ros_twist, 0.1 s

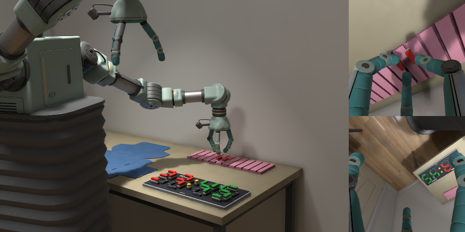R 382 -65 507, 0 0 -100, 0 100 0, 142, tips 0 -82 147, 71 41 147, -71 41 147. L 439 617 62, 0 0 -100, -91 42 0, 31, tips 0 24 147, 20 -12 146, -20 -12 146. Base. Camera 898 -1109 590, -35 91 -21, 94 35 -3

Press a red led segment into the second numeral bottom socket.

right_twist: {linear: {x: 0.000, y: 0.000, z: 0.000}, angular: {x: 0.00, y: 0.00, z: 0.00}}
right_gripper: {position: 0.142}
right_thumb: {thumb_x: 0.000, thumb_y: 0.000, thumb_z: 0.000}
right_index: {index_x: 0.000, index_y: 0.000, index_z: 0.000}
right_middle: {middle_x: 0.000, middle_y: 0.000, middle_z: 0.000}
left_twist: {linear: {x: 0.000, y: 0.011, z: -0.001}, angular: {x: 0.00, y: 0.00, z: 0.00}}
left_gripper: {position: 0.031}
left_thumb: {thumb_x: 0.000, thumb_y: 0.000, thumb_z: 0.000}
left_index: {index_x: 0.000, index_y: 0.000, index_z: 0.000}
left_middle: {middle_x: 0.000, middle_y: 0.000, middle_z: 0.000}
cmd_vel: {linear: {x: 0.000, y: 0.000}, angular: {z: 0.00}}
